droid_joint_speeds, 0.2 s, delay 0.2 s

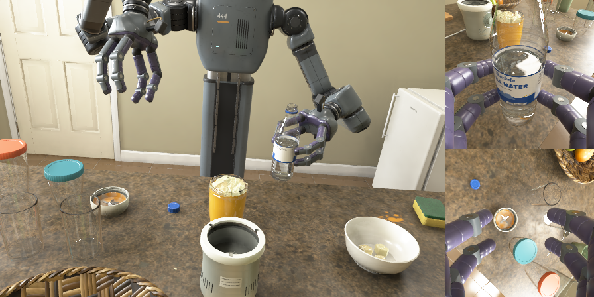R joints 71 44 -46 84 -122 92 -124, 780 -240 291, 50 1 -86, 75 -50 43, 69, tips 22 -44 176, 22 44 176, -22 44 176, -22 -44 176. L joints 7 31 -2 100 -100 54 -138, 704 158 134, 63 -68 -37, -72 -69 6, 55, tips 22 35 175, 22 -39 175, -22 -35 175, -22 33 175. Torso joints 704. Camera 1575 -28 530, -91 1 -42, -2 100 6

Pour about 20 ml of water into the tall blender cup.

[-0.03, -0.17, -0.09, -0.20, -0.02, 0.05, 0.00, 0.73, 0.000, 0.022, -0.005, 0.000, -0.034, -0.008, 0.000, -0.034, -0.008, 0.000, 0.034, -0.008, 0.52, -0.18, -0.33, -0.36, -0.15, 0.40, 0.60, 0.73, 0.000, 0.000, 0.000, 0.000, 0.000, 0.000, 0.000, 0.000, 0.000, 0.000, 0.000, 0.000, 0.004]
